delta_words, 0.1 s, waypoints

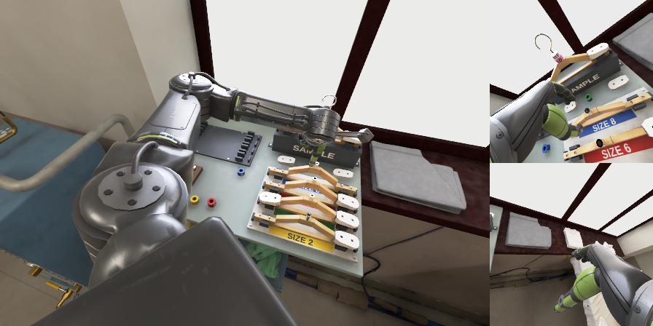R 516 240 153, 0 100 0, 81 0 59, 96, tips 15 -12 123, 21 106 124, 4 106 125, -13 107 122, -28 104 102. L 213 493 479, 3 100 1, -23 1 -97, 51, tips 15 -13 125, 24 -80 126, 7 -80 125, -10 -40 66, -22 -39 60. Base. Head 54 48. Camera 638, 0 74 67, 100 0 0

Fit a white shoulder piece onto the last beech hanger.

R left 1 up 1 tipaway 0 L left 120 up 20 away 20 tipnear 1 ccw 21 close 1t500500500i500499500m500500500r500500499l500500500 B500500500
